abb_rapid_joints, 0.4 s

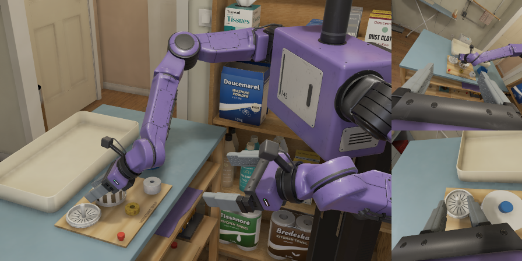R joints 92 10 52 77 -112 -76 -42, 658 -105 106, 69 -30 -65, -40 -92 0, 44. L joints 129 118 58 133 110 53 -42, 433 285 363, 60 -73 -33, -67 -68 29, 94. Torso joints 825. Base. Camera 679 895 805, -26 -85 -46, -96 29 2
T_ROB_R: MoveAbsJ [92.4,9.6,51.6,76.8,-112.5,-76.2,-42.0], vmax, fine, tool0;
T_ROB_R: g_MoveTo 44.2;
T_ROB_L: MoveAbsJ [128.9,118.4,57.7,133.1,109.8,53.5,-42.4], vmax, fine, tool0;
T_ROB_L: g_MoveTo 94.0;
Set_torso [825.0];
Set_base [0.0,0.0,0.0];

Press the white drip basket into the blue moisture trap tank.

T_ROB_R: MoveAbsJ [89.8,8.1,50.7,71.5,-114.2,-72.5,-44.0], vmax, fine, tool0;
T_ROB_L: MoveAbsJ [129.0,118.3,57.6,133.1,109.8,53.4,-42.4], vmax, fine, tool0;
